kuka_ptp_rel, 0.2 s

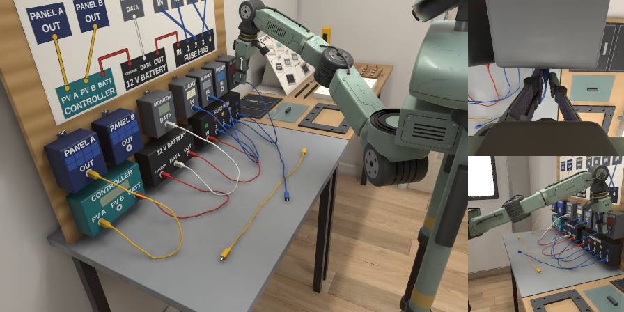R joints 54 110 -79 39 97 -100 -12, 822 -354 214, 21 0 -98, 1 -100 0, 12. Torso joints 591. Base. Camera 175 795 648, 45 -73 -51, -87 -49 -6

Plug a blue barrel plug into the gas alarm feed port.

PTP_REL {A1 -0.58, A2 0.05, A3 -0.09, A4 -0.98, A5 -0.18, A6 -0.05, A7 -0.43}
GRIP(0.0)
